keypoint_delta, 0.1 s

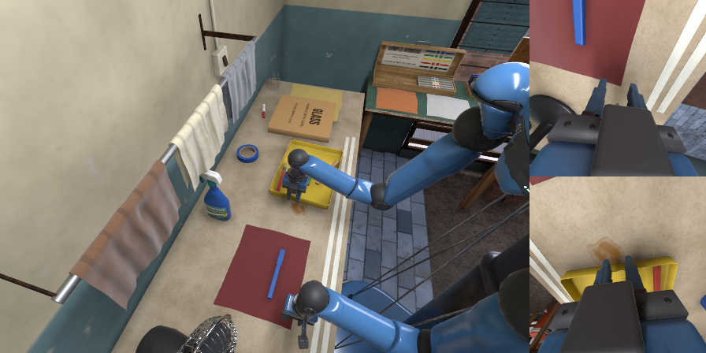R 113 937 712, 0 100 -1, -94 0 34, 27. L 78 948 250, -17 98 5, 94 17 -28, 40. Base. Camera 1845, -1 75 66, 100 1 0

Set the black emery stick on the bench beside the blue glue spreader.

R512500545505501500496501503 L500500500 B500500500
